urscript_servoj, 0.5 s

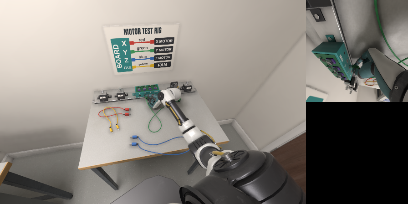R joints 19 26 86 49 -63 151, 610 -344 39, 90 43 -11, -12 -2 -99, 0, tips 16 37 124, 16 58 125, 7 45 63, -10 43 56, -22 42 51. Torso joints 349. Base. Head -32 45. Camera 77 -47 631, 58 -37 -72, -53 -85 2
servoj([0.3394, 0.4614, 1.4969, 0.8555, -1.1006, 2.6287])
rq_move(255)
set_thumb([0.016, 0.037, 0.124])
set_index([0.016, 0.058, 0.125])
set_middle([0.007, 0.045, 0.063])
set_ring([-0.010, 0.043, 0.056])
set_little([-0.022, 0.042, 0.051])
set_torso([0.349])
set_base([0.000, 0.000, 0.0000])
set_head([-0.5561, 0.7768])

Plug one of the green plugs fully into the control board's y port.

servoj([0.3005, 0.4706, 1.5506, 0.8504, -1.0972, 2.6580])
set_thumb([0.016, 0.041, 0.123])
set_index([0.017, 0.052, 0.123])
set_base([0.000, 0.000, 0.0001])
